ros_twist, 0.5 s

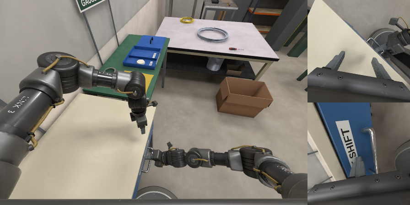R 357 40 769, 18 80 -58, -12 -56 -82, 0. L 476 67 943, 0 0 -100, -96 -29 0, 81. Base. Head 0 50. Camera 127 -1 1549, 64 0 -77, 0 -100 0

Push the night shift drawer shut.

right_twist: {linear: {x: -0.034, y: -0.149, z: 0.081}, angular: {x: -0.15, y: 0.05, z: 0.00}}
right_gripper: {position: 0.060}
left_twist: {linear: {x: 0.000, y: 0.000, z: 0.000}, angular: {x: 0.00, y: 0.00, z: 0.00}}
left_gripper: {position: 0.081}
cmd_vel: {linear: {x: 0.000, y: 0.000}, angular: {z: 0.000}}
head: {pan: 0.00, tilt: 0.00}
